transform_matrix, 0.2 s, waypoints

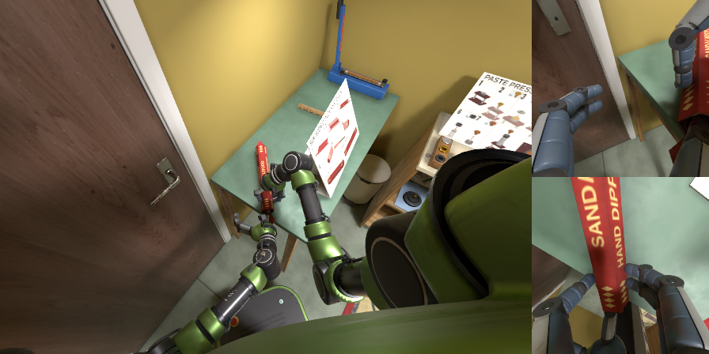R 476 -185 864, 1 5 -100, -26 -97 -5, 41, tips 0 -44 146, 12 14 146, -12 14 147. L 446 -66 856, 89 34 -31, 25 -92 -30, 120, tips 0 104 126, 12 -33 147, -12 -33 147. Base. Head -20 57. Camera 94 -24 1660, 51 -19 -84, -34 -94 0
right matrix: 0.967 -0.255 0.011 0.476 -0.256 -0.965 0.051 -0.185 -0.003 -0.052 -0.999 0.864; gripper: 0.041; thumb: 0.000 -0.044 0.146; index: 0.012 0.014 0.146; middle: -0.012 0.014 0.147
left matrix: 0.392 0.251 0.885 0.446 -0.189 -0.920 0.344 -0.066 0.900 -0.302 -0.313 0.856; gripper: 0.120; thumb: 0.000 0.104 0.126; index: 0.012 -0.033 0.147; middle: -0.012 -0.033 0.147
base: 0.000 0.000 0.000
head: -0.351 0.999

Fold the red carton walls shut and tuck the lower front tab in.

right matrix: 0.967 -0.256 0.013 0.477 -0.256 -0.965 0.060 -0.185 -0.003 -0.061 -0.998 0.862; gripper: 0.039; thumb: 0.000 -0.043 0.146; middle: -0.012 0.013 0.147
left matrix: 0.413 0.255 0.874 0.447 -0.271 -0.882 0.385 -0.060 0.870 -0.396 -0.295 0.843; thumb: 0.000 0.105 0.125; middle: -0.012 -0.032 0.147
head: -0.352 0.999
